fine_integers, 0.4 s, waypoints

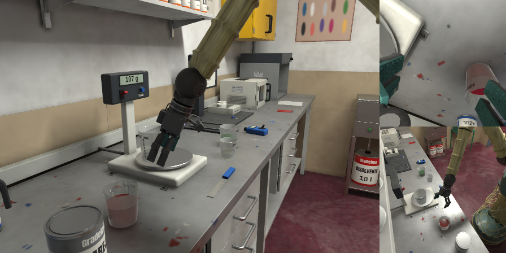R 746 -290 147, 39 5 -92, -14 99 0, 112. Camera 431 423 440, 29 -92 -26, -95 -30 -1
74598,-29049,14662,-1871,27282,339,11200

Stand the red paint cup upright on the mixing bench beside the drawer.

78765,-16277,15067,-1947,28294,290,11200
